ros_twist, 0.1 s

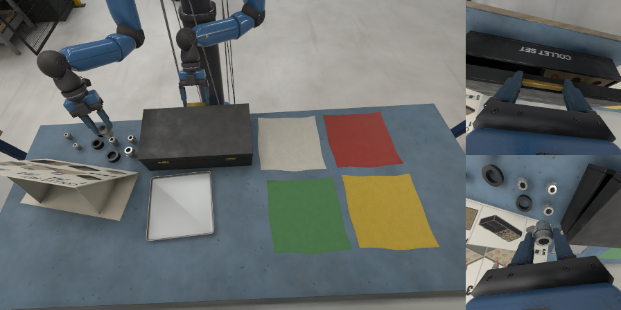R 487 -349 182, 32 12 -94, -34 94 1, 40. L 369 -21 135, 52 -2 -85, 4 100 0, 80. Base. Camera 958 106 788, -46 0 -89, 8 100 -4

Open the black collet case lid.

right_twist: {linear: {x: 0.000, y: 0.000, z: 0.000}, angular: {x: 0.00, y: 0.00, z: 0.00}}
right_gripper: {position: 0.000}
left_twist: {linear: {x: 0.041, y: -0.002, z: 0.115}, angular: {x: -0.03, y: -0.13, z: 0.00}}
left_gripper: {position: 0.075}
cmd_vel: {linear: {x: 0.000, y: 0.000}, angular: {z: 0.00}}
